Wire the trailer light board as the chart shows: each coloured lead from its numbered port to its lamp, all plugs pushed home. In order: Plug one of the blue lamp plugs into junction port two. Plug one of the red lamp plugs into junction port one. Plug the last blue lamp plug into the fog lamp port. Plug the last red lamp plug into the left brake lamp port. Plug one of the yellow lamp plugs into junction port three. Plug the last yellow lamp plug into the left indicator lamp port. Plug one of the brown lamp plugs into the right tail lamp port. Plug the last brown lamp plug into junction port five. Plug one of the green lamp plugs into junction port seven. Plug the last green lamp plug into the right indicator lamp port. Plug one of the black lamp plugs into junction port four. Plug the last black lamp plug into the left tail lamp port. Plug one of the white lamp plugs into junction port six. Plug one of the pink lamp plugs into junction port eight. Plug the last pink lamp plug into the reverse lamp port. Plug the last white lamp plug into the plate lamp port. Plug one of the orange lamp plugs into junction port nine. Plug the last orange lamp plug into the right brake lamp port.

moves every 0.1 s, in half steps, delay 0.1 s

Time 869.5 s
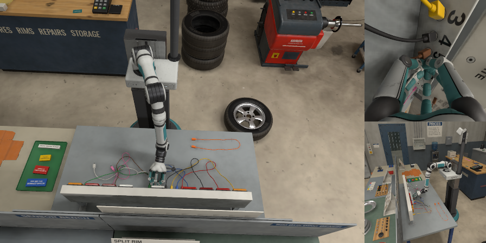C557 R475870373486547413436429472014t500480645i510492642m509507642r496513643l486503643e476742453

R499492511t500495502i508501504m502507504r493504503l492490504
R500492516t500495501i504502501m501504501r496501501l494493502
R500490521t500500501i500502500m499500500r499499500l500497500
R498484531500494500500i500501500l501500500
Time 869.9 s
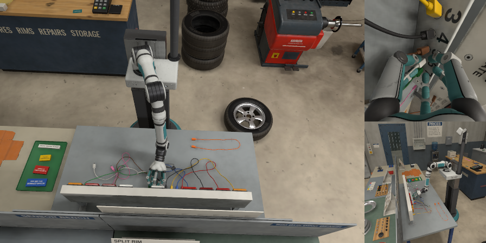C557 R475868375486548413436429472037t500472647i524492647m515520647r485521647l473491647e476739453

R496480538502488499500t500502500l503501500
R489474549504482499500t500502499l502501500
R481470558506476500500
R473470560506468500500
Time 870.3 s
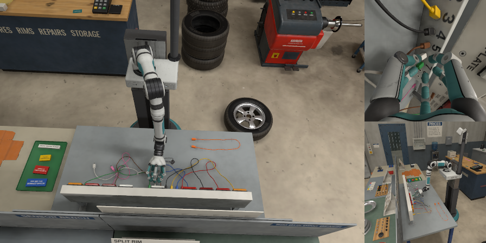C557 R474864384495550413439430463035t500474647i524492647m515521647r485521647l475492647e471731454

R466476558507464499500
R459480554507464499500
R455484549508462501500
R451490545508462501500
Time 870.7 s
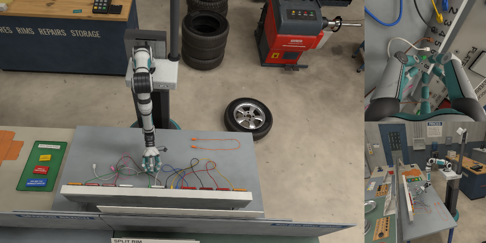C557 R467859397517554418452432445035t500474646i524492647m515521647r485521647l475492647e453723454

R449492542507462502500
R445494537507462502500
R443498535508462503500
R444498533507462505500
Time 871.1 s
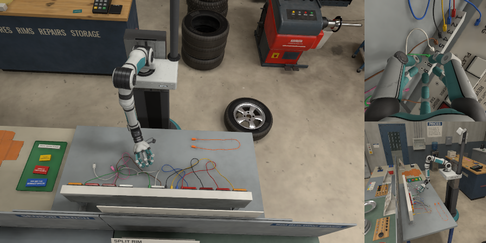C557 R457858406538560429470435430035t500474646i524492647m515521647r485521647l475492647e432719458

R444498530507462505500
R443500528507462505500
R443502528505462506500
R443504528505462506500
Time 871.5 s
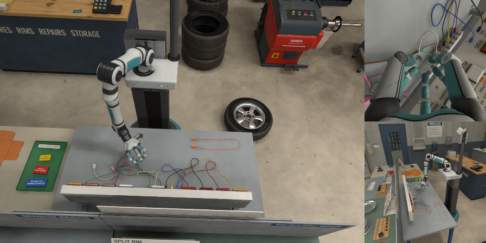C557 R446858413554564445494438422035t500474646i524492647m515521647r485521647l475492647e417718463

R444504527505462506500
R446502526505462506500
R446504526505462509500
R448504526505462509500
